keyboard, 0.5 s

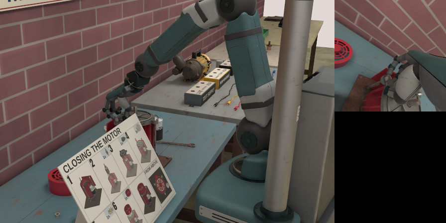R -153 534 1370, 0 100 0, -79 0 61, 1, tips 14 35 107, 23 57 109, 7 44 77. Base. Camera 720, 1 34 94, 100 -2 0

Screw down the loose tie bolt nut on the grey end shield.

> thumb 1 -7 2 index -4 8 1
